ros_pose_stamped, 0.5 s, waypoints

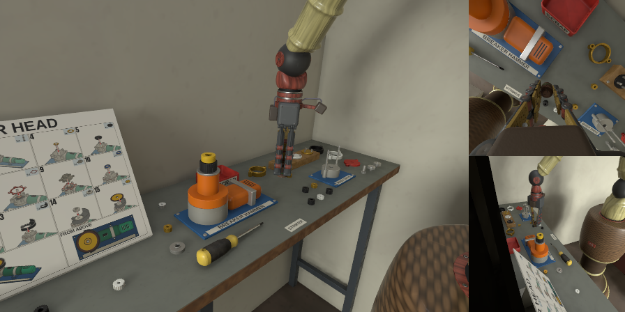R 483 -297 104, 0 0 -100, 40 -92 0, 26. Camera 212 401 411, 49 -80 -36, -85 -53 3
pose: {position: {x: 0.4827, y: -0.2973, z: 0.1044}, orientation: {x: -0.979, y: -0.204, z: 0.000, w: 0.002}}
gripper: {position: 0.0264}

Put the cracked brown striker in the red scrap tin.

pose: {position: {x: 0.6324, y: -0.2995, z: 0.1085}, orientation: {x: -1.000, y: -0.003, z: 0.000, w: 0.004}}
gripper: {position: 0.0139}
